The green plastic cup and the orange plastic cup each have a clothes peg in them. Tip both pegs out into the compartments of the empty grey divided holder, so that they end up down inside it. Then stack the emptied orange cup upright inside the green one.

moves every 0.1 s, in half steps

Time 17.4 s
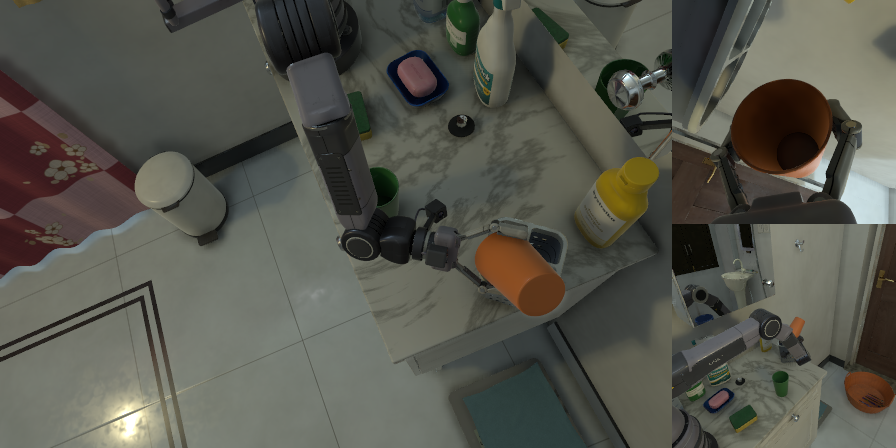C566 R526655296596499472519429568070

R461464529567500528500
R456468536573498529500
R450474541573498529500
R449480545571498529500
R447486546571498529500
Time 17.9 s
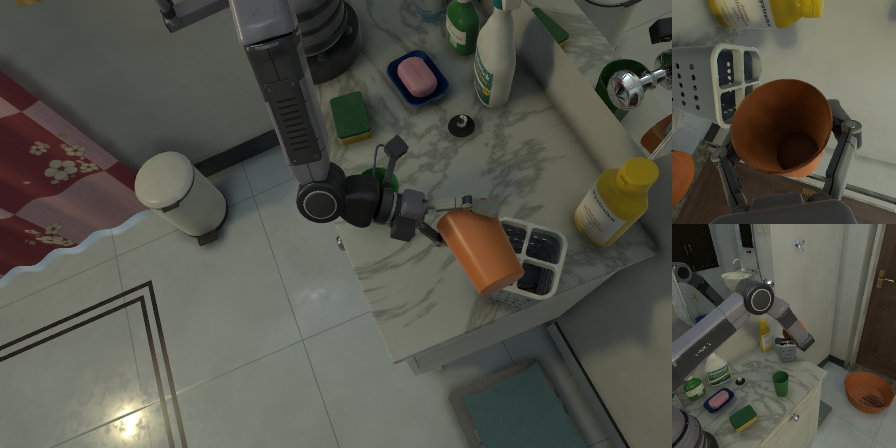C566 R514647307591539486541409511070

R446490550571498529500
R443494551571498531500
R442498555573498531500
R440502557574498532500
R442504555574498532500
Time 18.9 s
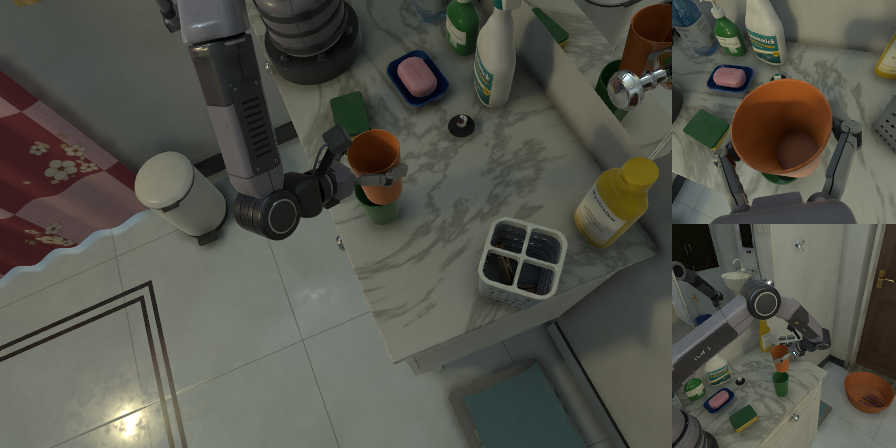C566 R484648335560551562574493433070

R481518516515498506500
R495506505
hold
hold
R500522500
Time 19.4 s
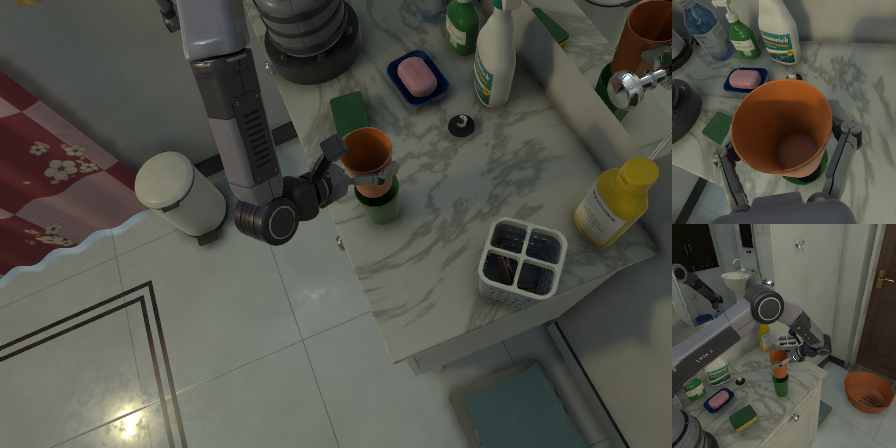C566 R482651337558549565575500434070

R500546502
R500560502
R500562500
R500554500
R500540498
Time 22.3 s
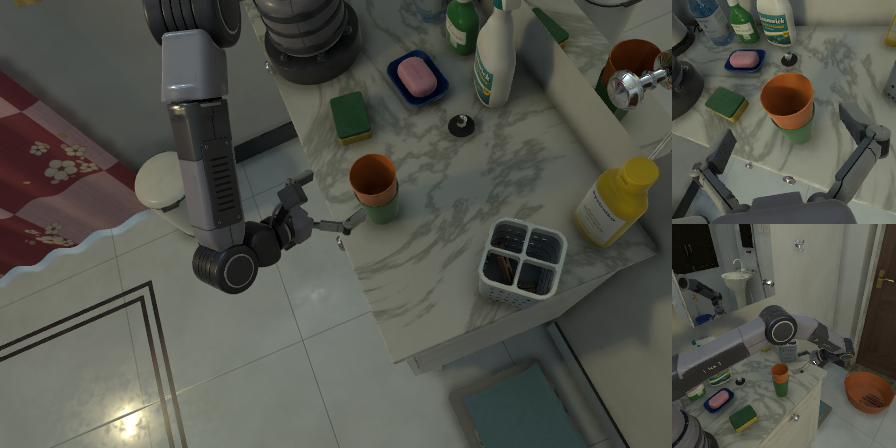C566 R470652324558549565575500434092

done
